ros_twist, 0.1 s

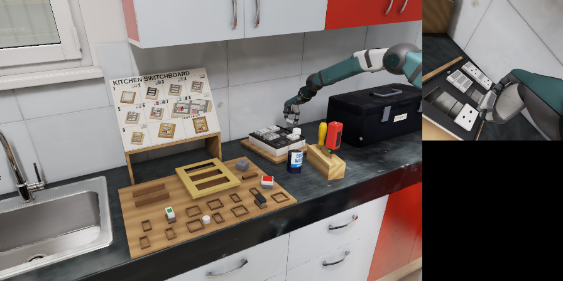R 151 -750 149, -1 -1 -100, 12 -99 1, 26, tips 16 18 124, 15 74 125, 7 45 64. Base. Camera 961 300 652, -31 -85 -42, -93 37 -6

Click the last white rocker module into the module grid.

twist: {linear: {x: 0.080, y: -0.100, z: 0.000}, angular: {x: 0.00, y: 0.00, z: 0.16}}
gripper: {position: 0.011}
thumb: {thumb_x: 0.000, thumb_y: 0.000, thumb_z: 0.000}
index: {index_x: 0.000, index_y: 0.000, index_z: 0.000}
middle: {middle_x: 0.000, middle_y: 0.000, middle_z: 0.000}
cmd_vel: {linear: {x: 0.000, y: 0.000}, angular: {z: 0.00}}
